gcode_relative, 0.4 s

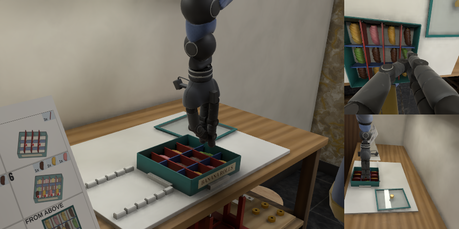R 615 -109 91, 3 -18 -98, -1 -98 18, 0, tips 0 19 173, 15 23 191, -15 23 191. Base. Camera -30 718 533, 63 -69 -34, -72 -69 5

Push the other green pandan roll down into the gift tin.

G91 G1 X-2.4 Y-6.3 Z-20.1 A0.3 B-6.8 C-0.1 S0.0
